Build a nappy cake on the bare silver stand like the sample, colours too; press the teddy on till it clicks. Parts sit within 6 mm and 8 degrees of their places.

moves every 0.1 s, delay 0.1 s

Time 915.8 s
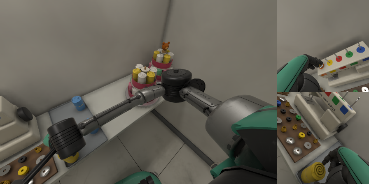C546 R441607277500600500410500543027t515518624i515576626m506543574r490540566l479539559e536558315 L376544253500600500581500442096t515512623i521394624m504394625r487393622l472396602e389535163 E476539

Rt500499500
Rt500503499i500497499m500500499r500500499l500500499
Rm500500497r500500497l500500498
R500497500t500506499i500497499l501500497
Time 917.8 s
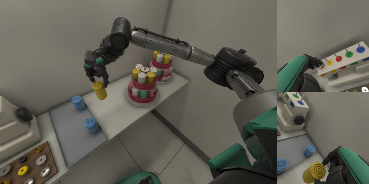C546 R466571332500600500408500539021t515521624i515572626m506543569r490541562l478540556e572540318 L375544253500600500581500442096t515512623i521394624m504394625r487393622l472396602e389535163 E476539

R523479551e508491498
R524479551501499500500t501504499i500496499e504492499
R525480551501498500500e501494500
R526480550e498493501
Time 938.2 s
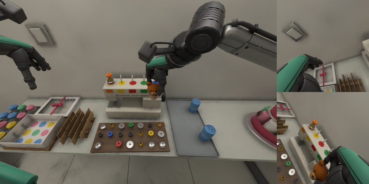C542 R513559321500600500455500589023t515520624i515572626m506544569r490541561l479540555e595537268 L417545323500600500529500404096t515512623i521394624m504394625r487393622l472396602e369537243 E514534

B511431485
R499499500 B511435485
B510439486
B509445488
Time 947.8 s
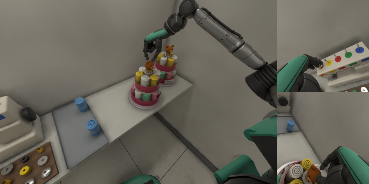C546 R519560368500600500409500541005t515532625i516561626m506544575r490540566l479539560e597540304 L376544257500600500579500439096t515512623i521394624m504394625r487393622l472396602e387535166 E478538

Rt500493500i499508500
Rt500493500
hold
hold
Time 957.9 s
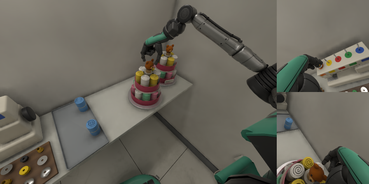C546 R519565368500600500411500545030t515516624i515578625m506544574r490540566l478539560e598541302 L376544256500600500579500439096t515512623i521394624m504394625r487393622l472396602e387535166 E478538

R500507499
hold
hold
hold
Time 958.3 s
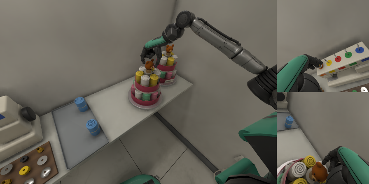C546 R519568368500600500411500545030t515516624i515579625m506544574r490540566l478539560e599542302 L376544256500600500579500439096t515512623i521394624m504394625r487393622l472396602e387535166 E478538

Rt500506500i500495500
R500500501
Ri500495500
R500500500t500504500i500495500
Rt500501500i500498500
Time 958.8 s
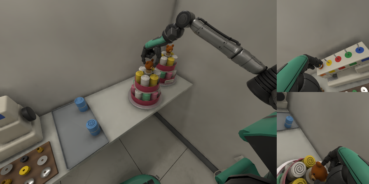C546 R519568368500600500411500545023t516521624i516574625m506544574r490540566l478539560e599542302 L376544256500600500579500439096t515512623i521394624m504394625r487393622l472396602e387535166 E478538

Rm500500498r500500498l500501499
Rt500503500i500497500m501500497l501501498
Rr500500497
Rm500500498r500501498l500500498
Rt500503499i500497499
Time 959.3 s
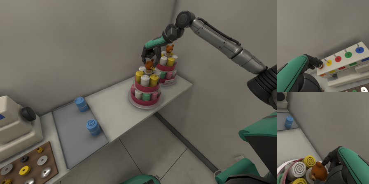C546 R519568368500600500411500545021t515522625i515572626m507544571r490540564l479540558e599542302 L376544256500600500579500439096t515512623i521394624m504394625r487393622l472396602e387535166 E478538

Rl500500499
hold
R500498500
R500494500
R500492500e501495500
hold
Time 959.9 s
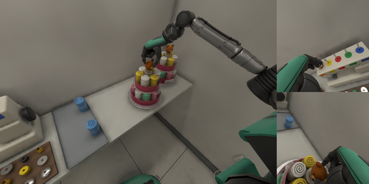C546 R519567368500600500411500545021t515522624i515572625m506544571r490541563l479540557e599542302 L376544256500600500579500439096t515512623i521394624m504394625r487393622l472396602e387535166 E478538

hold
hold
hold
R500498500t500501500i500499500
R500494500t500499500i500499500
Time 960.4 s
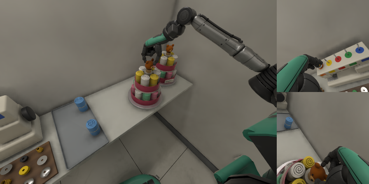C546 R519566368500600500411500545019t515523624i515571625m506544571r490541563l479540557e599540302 L377544256500600500579500439096t515512623i521394624m504394625r487393622l472396602e387535166 E478538

R500485499i500501500
R502478500t500498500i500502500m500500501r500500501l500500501
R512474501t500492500i500508500m500500502r500500502
R524475503t500487500i500513500l500500502
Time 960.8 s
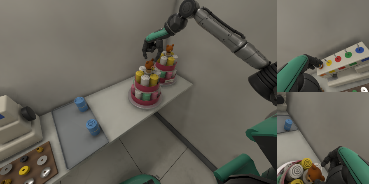C546 R519559368500600500411500545021t515522624i515572625m506544571r490541563l479540557e598539303 L377544256500600500579500439096t515512623i521394624m504394625r487393622l472396602e387535166 E478538

R537480505t500483500i500517500m500500502r500500502
R545486506t500485500i500514500m500500502
R548489506r500499501l500500501
R546490506r500499501
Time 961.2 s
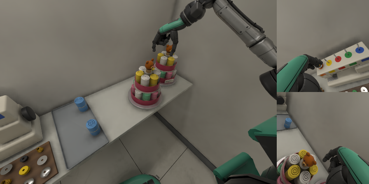C546 R535552370500600500411500546048t515504624i515590625m506544574r490541565l478540559e602537300 L377544256500600500579500439096t515512623i521394624m504394625r487393622l472396602e387535166 E478538

R536492505500500500500
R525495504
R512498502l501499500
hold
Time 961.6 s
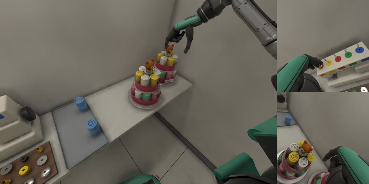C546 R548549372500600500411500546051t515501624i515591625m506544574r490540566l478540559e606536296 L377544256500600500579500439096t515512623i521394624m504394625r487393622l472396602e387535166 E478538

hold
R500499500
hold
hold
hold
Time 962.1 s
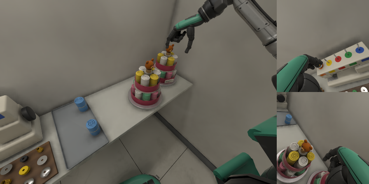C546 R549549372500600500411500546051t515501624i515592625m506544574r490540566l479539559e606535296 L377544256500600500579500439096t515512623i521394624m504394625r487393622l472396602e387535166 E478538

hold
hold
hold
hold
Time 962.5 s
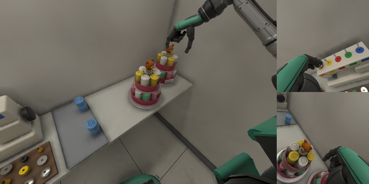C546 R549549372500600500411500546051t515501624i515592625m506544574r490540566l479539559e606535296 L377544256500600500579500439096t515512623i521394624m504394625r487393622l472396602e387535166 E478538

hold
hold
hold
hold
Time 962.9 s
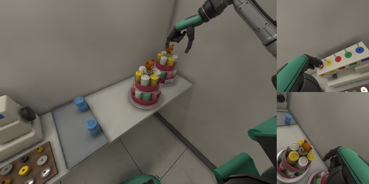C546 R549549372500600500411500546051t515501624i515592625m506544574r490540566l479539559e606535296 L377544256500600500579500439096t515512623i521394624m504394625r487393622l472396602e387535166 E478538

done
